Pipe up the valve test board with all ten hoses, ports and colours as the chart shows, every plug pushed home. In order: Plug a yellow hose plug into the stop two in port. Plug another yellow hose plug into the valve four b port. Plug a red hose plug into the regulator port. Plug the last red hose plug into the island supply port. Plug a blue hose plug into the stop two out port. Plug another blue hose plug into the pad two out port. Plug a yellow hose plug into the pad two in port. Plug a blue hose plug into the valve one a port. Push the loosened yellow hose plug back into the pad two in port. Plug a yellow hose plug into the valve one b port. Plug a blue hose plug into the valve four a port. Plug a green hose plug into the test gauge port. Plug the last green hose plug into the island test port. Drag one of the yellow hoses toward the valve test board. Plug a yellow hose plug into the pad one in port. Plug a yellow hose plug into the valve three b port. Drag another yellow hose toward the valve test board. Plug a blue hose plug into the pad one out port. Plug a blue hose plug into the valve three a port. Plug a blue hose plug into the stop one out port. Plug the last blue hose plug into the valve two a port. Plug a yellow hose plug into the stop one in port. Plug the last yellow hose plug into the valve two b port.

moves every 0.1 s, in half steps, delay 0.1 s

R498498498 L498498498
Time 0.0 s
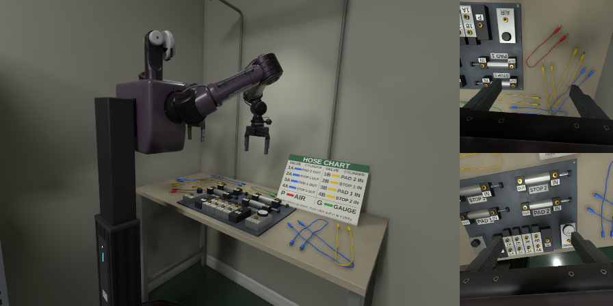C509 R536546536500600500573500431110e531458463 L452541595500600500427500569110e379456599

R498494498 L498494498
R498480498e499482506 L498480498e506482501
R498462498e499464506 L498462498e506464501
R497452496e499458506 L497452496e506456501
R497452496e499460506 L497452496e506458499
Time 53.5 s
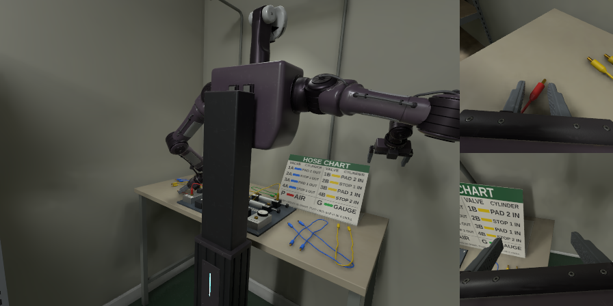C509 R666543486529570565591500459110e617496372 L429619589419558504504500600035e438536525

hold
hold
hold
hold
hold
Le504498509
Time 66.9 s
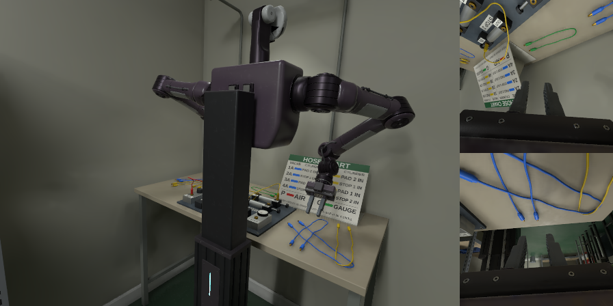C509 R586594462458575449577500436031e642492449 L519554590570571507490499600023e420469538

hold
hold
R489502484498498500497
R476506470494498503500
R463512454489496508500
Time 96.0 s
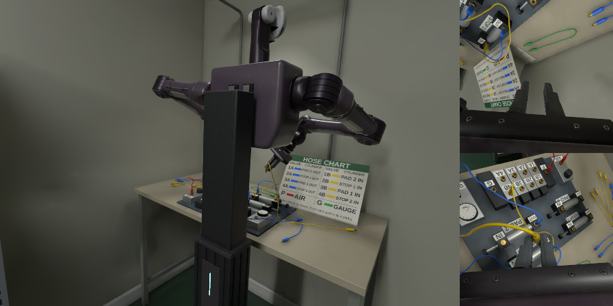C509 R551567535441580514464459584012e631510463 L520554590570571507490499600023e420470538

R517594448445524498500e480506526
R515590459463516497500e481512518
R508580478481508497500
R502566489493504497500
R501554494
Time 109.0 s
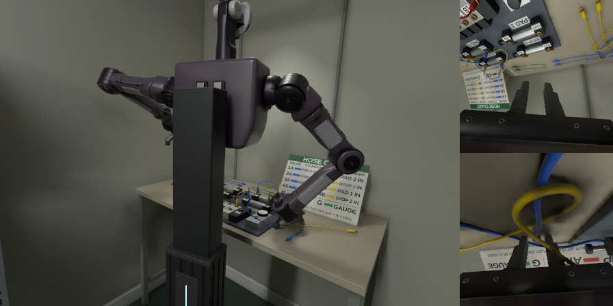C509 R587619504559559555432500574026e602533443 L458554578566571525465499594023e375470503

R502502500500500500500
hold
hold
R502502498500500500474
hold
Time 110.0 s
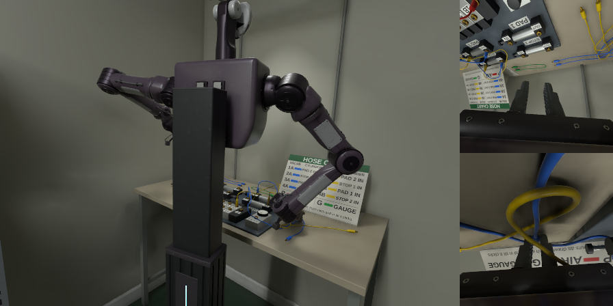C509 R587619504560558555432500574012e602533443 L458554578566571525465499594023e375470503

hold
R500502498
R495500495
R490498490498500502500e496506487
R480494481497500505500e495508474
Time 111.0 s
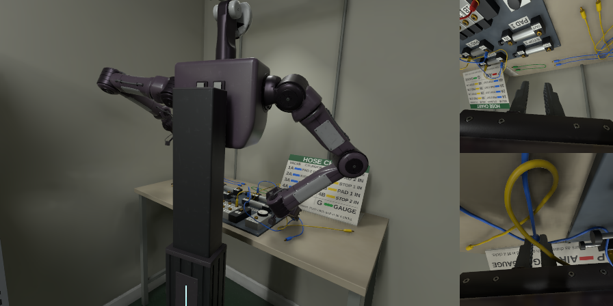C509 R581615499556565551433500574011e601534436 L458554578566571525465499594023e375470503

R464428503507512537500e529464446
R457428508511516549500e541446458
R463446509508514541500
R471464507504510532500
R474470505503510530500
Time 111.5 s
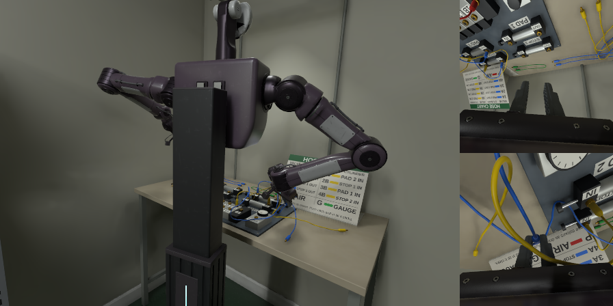C509 R572598500538578550444476580011e608525423 L458554578566571525465499594023e375470503

R474472503503510528500
R472472503503510528500
R472470503501510528500
R470474501499508529500
R468478502499508527500
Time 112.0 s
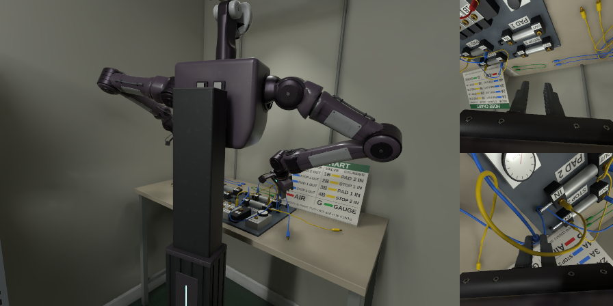C509 R564589502520585549462461584011e611515413 L458554578566571525465499594023e375470503

R468480504498510525500
R468480504496512525500
R468482504496512525500e462556501
R462484505497512527500e464556523
R430488517494514534500e445586555
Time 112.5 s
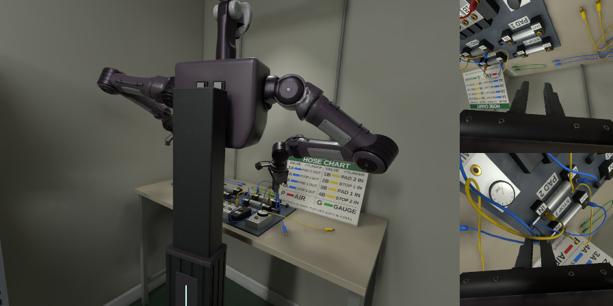C509 R555583504504588546481455587011e604523409 L458554578566571525465499594023e375470503

R398494529489518539500e417610582
R381500536487520541500e427586601
R375502537487518539500e461546611
R376502535486516537500e484520613
R378500533484516537500e485508604
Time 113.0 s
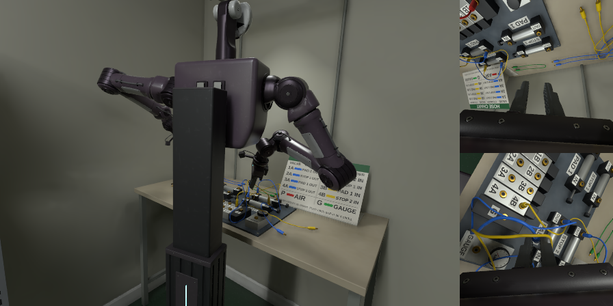C509 R526582514479590539511463592011e589543430 L458554578566571525465499594023e375470503

R379500530483518538500e460516581
R377498531482516536500
R372496532482514536500
R363492529483512538500
R362492521488506535500
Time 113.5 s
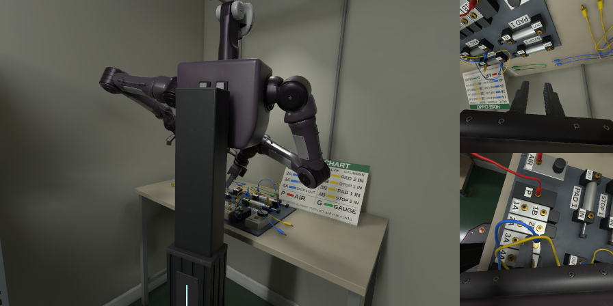C509 R499586524459587528539488591011e577549451 L460554578566571525466499594023e375469503

R375504515493500528500
R485496497502500498500 L479500498 B500500500
R495486493503496493500
L486502499
hold
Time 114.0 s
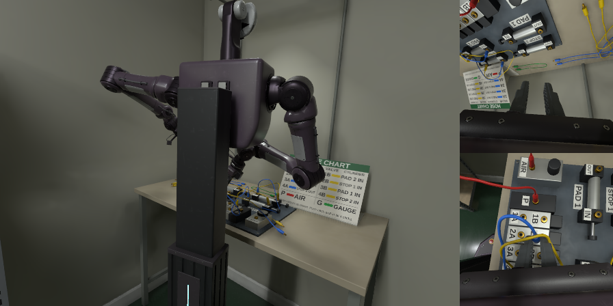C509 R496590526459587527549496587011e572550453 L459553577566571525466499594023e375469502

hold
R463484497505490507500
R462486495
R462488495
R467488496
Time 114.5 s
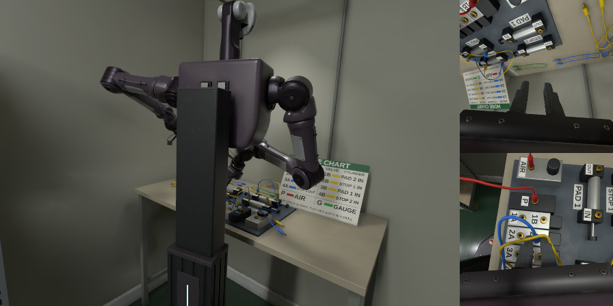C509 R497590527458587527549496587011e572550452 L460554578566571525466499594023e375469503

R471488497
hold
R473490497
R473490497
R475490496
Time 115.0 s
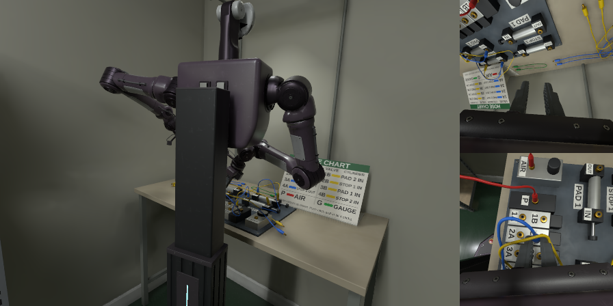C509 R497590526458587527548496587011e573550452 L460554578566571525466499594023e375469503

hold
hold
R475490498
hold
R486496499
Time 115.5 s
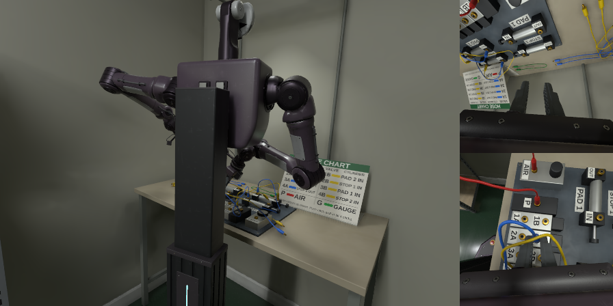C509 R495589526455585527546497589011e573550452 L459554578566571525466499594023e375469503

hold
hold
hold
hold
hold
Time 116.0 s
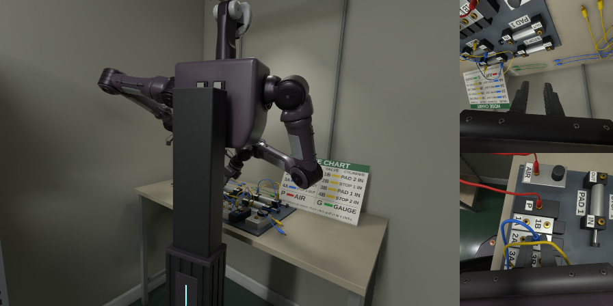C509 R494589526456586527546496589011e572550452 L459554578566571525466499594023e375470503

hold
hold
hold
hold
hold
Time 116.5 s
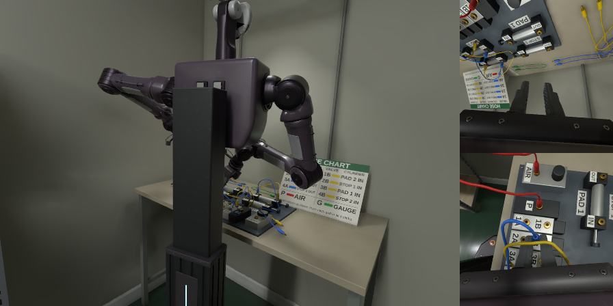C509 R494589526456586527546496589011e572550452 L459554578566571525466499594023e375470503

hold
hold
hold
hold
hold
hold
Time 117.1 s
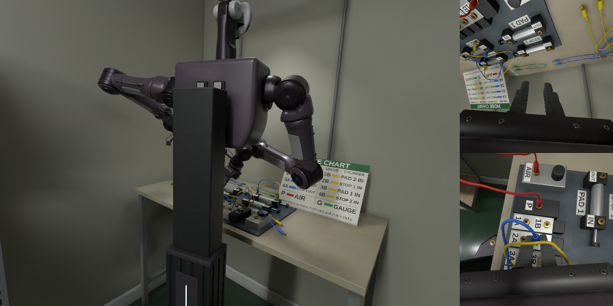C509 R494589526456586527546496589011e573550452 L459554578566571525466499594023e375470503

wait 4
R493500497
R486502499500498502500
R475504498501496506500
R467504500499496508500
R463506499499496508500
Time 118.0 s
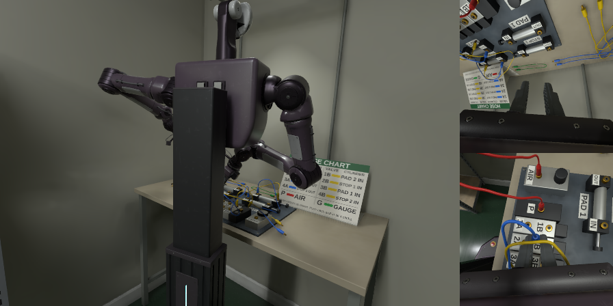C509 R491590527454585526545497589011e571550452 L459554578566571525466499594023e375470503

R462506501501498508500
R465508500501498508500
R473512499501496506500
R483518497
R493524497500500502500
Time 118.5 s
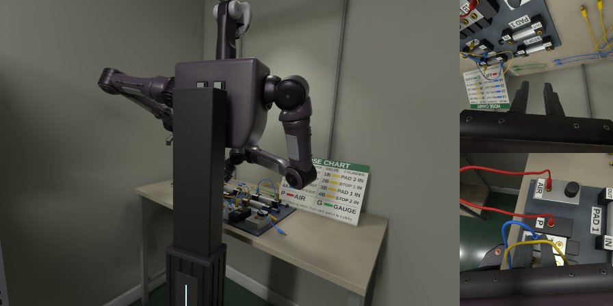C509 R482592527448582525542500591011e567551453 L459554578566571525466499594023e375470503

R500524498
R502520498
R499514496
R499508496
hold
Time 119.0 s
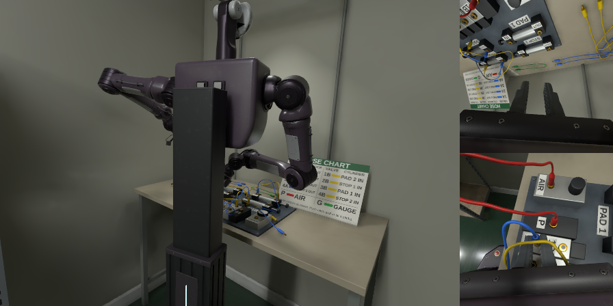C509 R480598527447581524542500591011e567551452 L459554578566571525466499594023e375470503

R502500498
hold
hold
hold
hold
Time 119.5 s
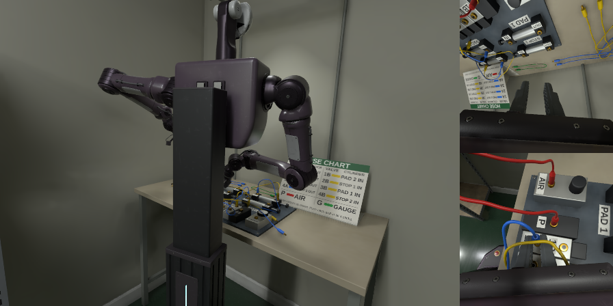C509 R480599527447581524542500591011e568551452 L459554578566571525466499594023e375470503

R502498498
R504498497
hold
hold
hold
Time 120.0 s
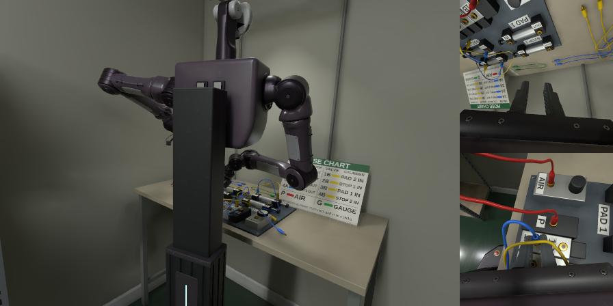C509 R480599527447581524542500591011e568551452 L459554578566571525466499594023e375470503

hold
hold
R499500496
R500504498
R502508498
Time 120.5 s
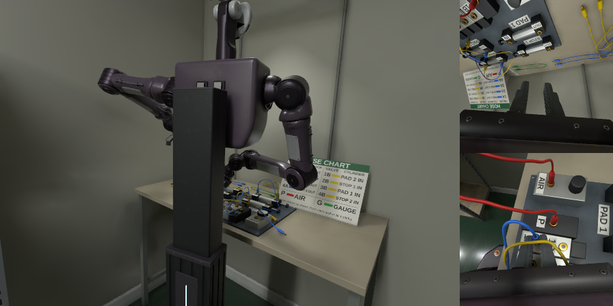C509 R480599527447581524542500591011e568551452 L459554578566571525466499594023e375470503

R502510498
R499510496
R499510496
R502510498
R502510498
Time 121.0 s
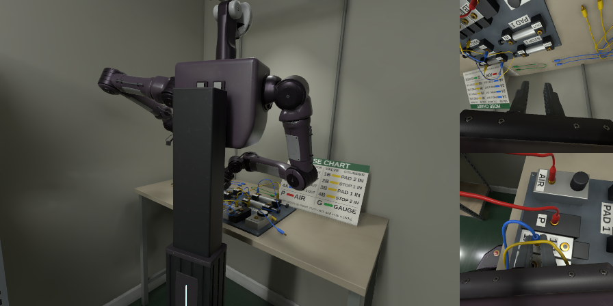C509 R480602527447581524542500591011e568552452 L459554578566571525466499594023e375470503

R502510498
R502512498
R502514498
R502518498
R502518498
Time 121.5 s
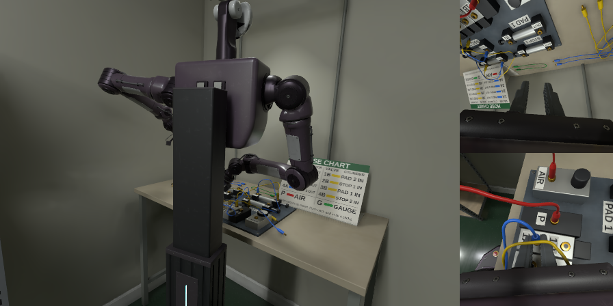C509 R480604527446581525542500591011e568552451 L459554578566571525466499594023e375470503

R502522498
R502526498
R502530498
R501526496
R502500498500500498500
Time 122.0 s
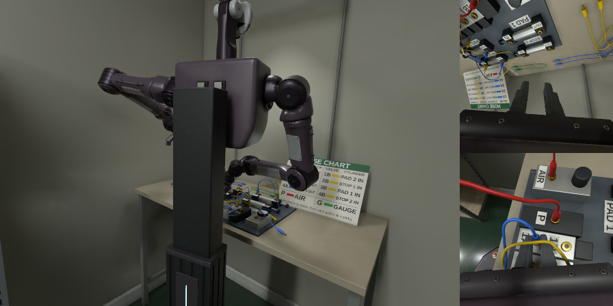C509 R480605527445580525542500591011e568552451 L459554578566571525466499594023e375470503

hold
hold
hold
hold
hold
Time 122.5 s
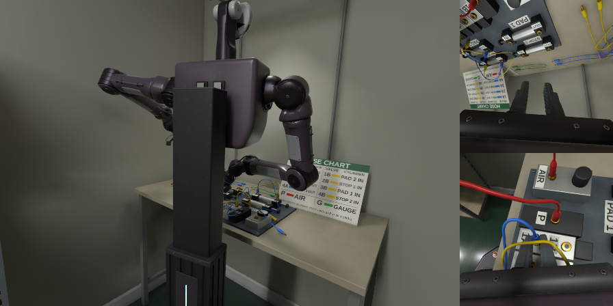C509 R480605527445580525541500591011e568552451 L459554578566571525466499594023e375470503

hold
R502500498497500496513
hold
hold
hold
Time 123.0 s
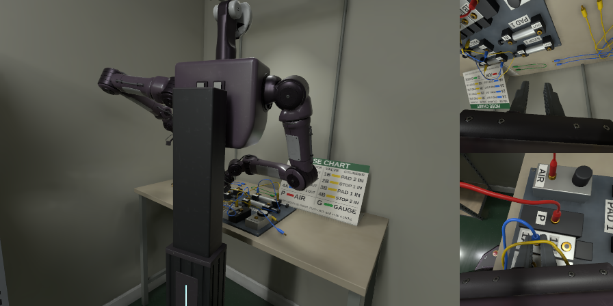C509 R480605527446581524541500591011e568552451 L459554578566571525466499594023e375470503

hold
hold
R501496496
R505490495
R513482492
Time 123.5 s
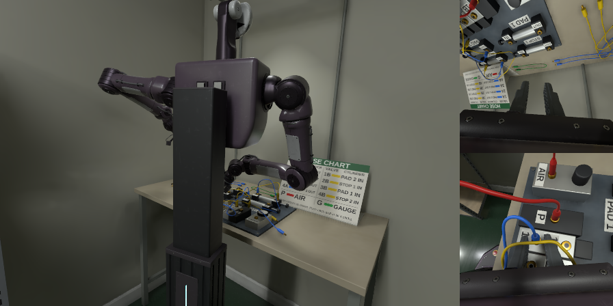C509 R480605527447581524542500591024e568552451 L459554578566571525466499594023e375470503

R520472488
R524462487
R528456485
R532454484
R533450482
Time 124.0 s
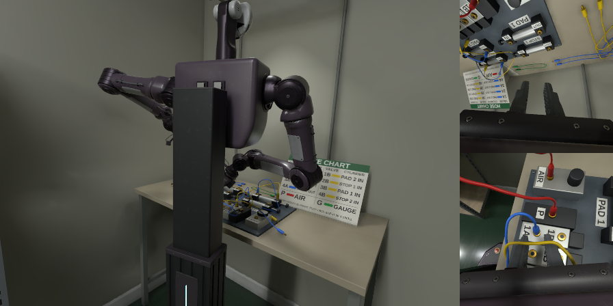C509 R486597525447581524542500591024e572551449 L459554578566571525466499594023e375470503

R539444481499498496540
R545436480498496490540e533480535
R558434475497492484540e560456562
R577438466494488479540e583430576
R596450458491486475540e605400574
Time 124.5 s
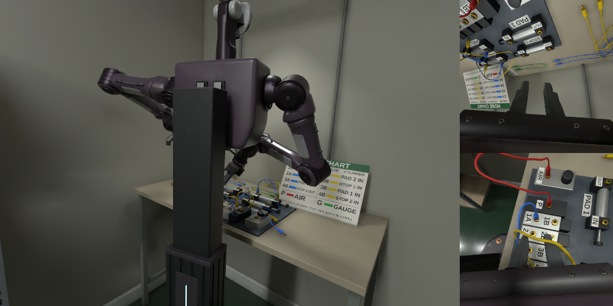C509 R496583520450584523540499592024e582546454 L459554578566571525466499594023e375470503

R609462452491486475540e613378552
R615468449489486476540e603370530
R614468447489486476540e585372509
R613470449489486476533e570378493
R607472450490486477500e555386480
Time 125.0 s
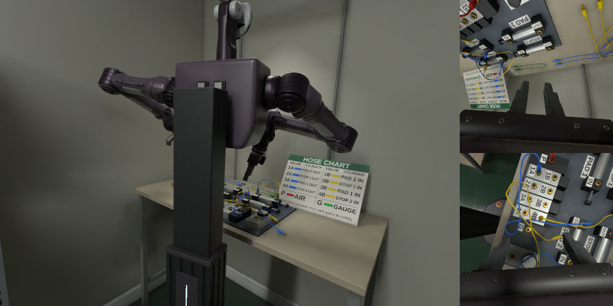C509 R526570508470595511526497596091e609515464 L459554578566571525466499594023e375470503

R588476459490488481500e537408479
R560482473494492487500e521438484
R534492484495494493500e509464494
hold
R504498497
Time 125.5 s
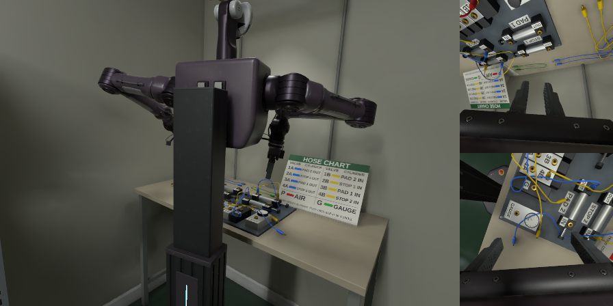C509 R546565499484599502517500599110e619493459 L459554578566571525466499594023e375470503

hold
hold
hold
R498506502506490499460e499490506
R495512507509476496460e499484514
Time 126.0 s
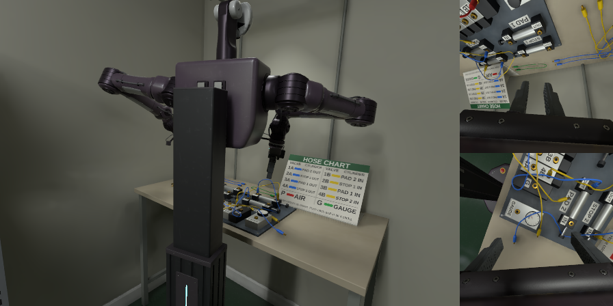C509 R547565499484599502517501599110e619493459 L459554578566571525466499594023e375469503

R490520514515458493460e496474525
R485528519523442492500e491466530
R484532521524434487500e490482534
R484532521524432485460e487506531
R484532521523432484460e485514529
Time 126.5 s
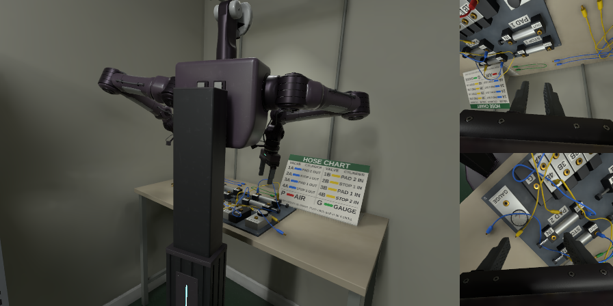C509 R543572504489599513467484593079e617487466 L459554578566571525466499594023e375470503

R484532521525432481460e485516527
R484532523525432479460e482520526
R484532521522432476500e484526525
R484532521520432474500e479520528
R484532521519434472500
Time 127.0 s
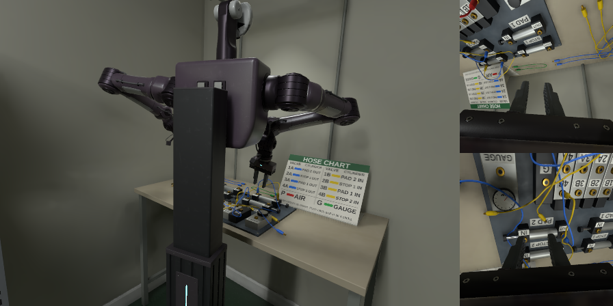C509 R539581510495596527418480554036e612492474 L459554578566571525466499594023e375469503

R486528521519438472500
R487526519516444475500
R492518512511460482500
R495508505506478489500
R498502500503490495500
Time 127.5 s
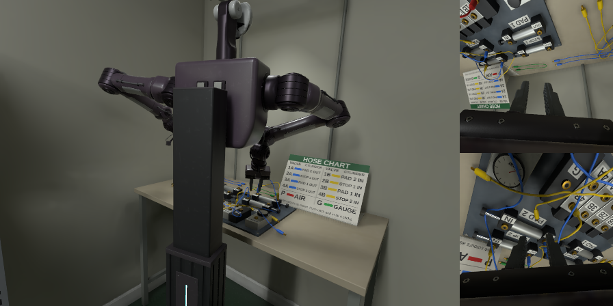C509 R535588516499592540400499500030e606495481 L459554578566571525466499594023e375469503

hold
hold
hold
R501514504504502499496
R500530510508502501500
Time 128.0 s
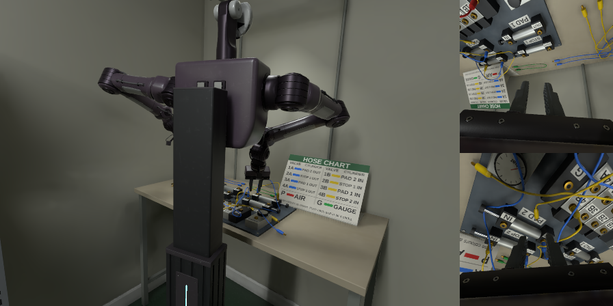C509 R534589517499591541400500498030e606495482 L459554578566571525466499594023e375469503

R497548517513500502500
R500562524518500501500e486514511
R501568526520500500500e477516520
R500566524518500501500e478530512
R501558518512500500500e482540501
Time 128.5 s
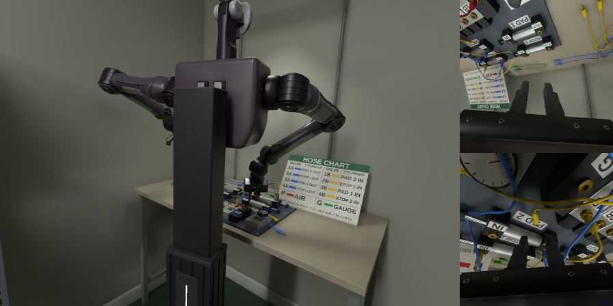C509 R534605523500585553400500499026e603500484 L459554578566571525466499594023e375470503

R502548510508500501500e487536496
R499536504e489530496
R500526498e495524493
R502514498e500516490
R502506498e504512489
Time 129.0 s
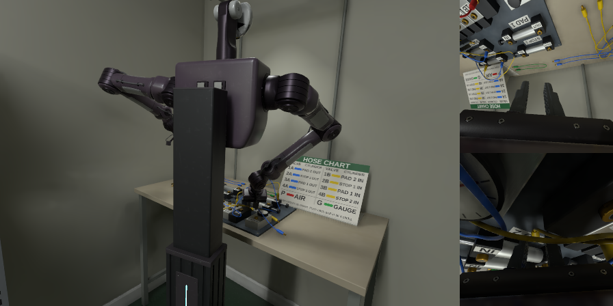C509 R534616526500582557400500499026e599509483 L459554578566571525466499594023e375470503

R500504498e504512489
R499506496e504512487
R502506498e502512487
R502506498e502512489
R502504498e501508494
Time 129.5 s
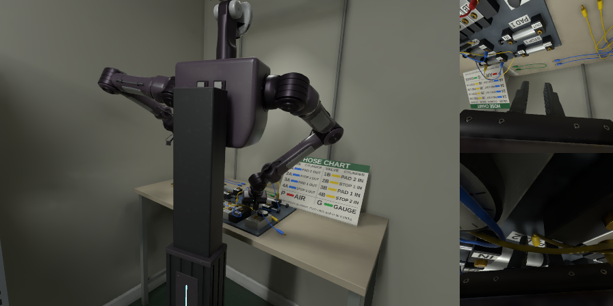C509 R534617526499582557400500499026e600512480 L459554578566571525466499594023e375469503

hold
hold
hold
R502504498500500500474
hold
hold
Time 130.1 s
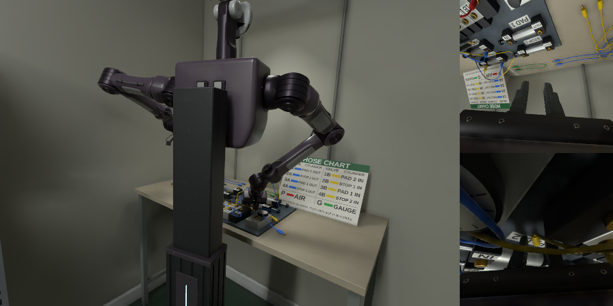C509 R534617526499582558400500499026e600513479 L459554578566571525466499594023e375470503

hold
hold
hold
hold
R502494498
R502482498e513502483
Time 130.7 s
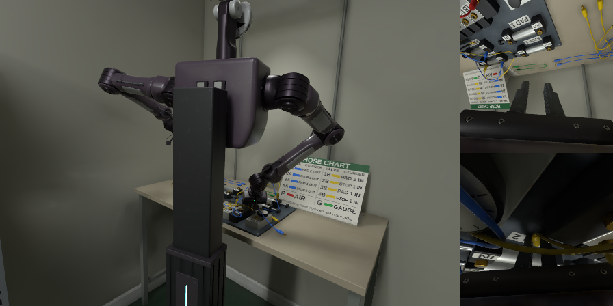C509 R534617526499582558400500499011e600513479 L459554578566571525466499594023e375470503

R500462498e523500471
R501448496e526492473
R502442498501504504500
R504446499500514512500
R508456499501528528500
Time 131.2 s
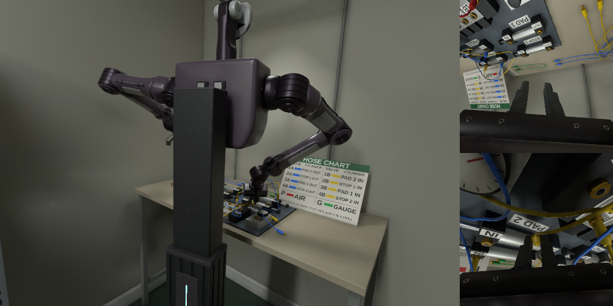C509 R534609526499582558400500499012e606511473 L459554578566571525466499594023e375470503

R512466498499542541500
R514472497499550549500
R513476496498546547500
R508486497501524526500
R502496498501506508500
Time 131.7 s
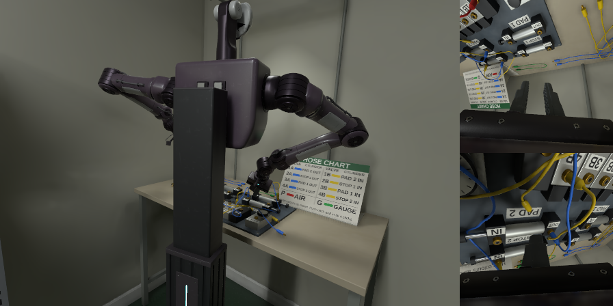C509 R537598526491581558414464536000e613511458 L459554578566571525466499594023e375470503

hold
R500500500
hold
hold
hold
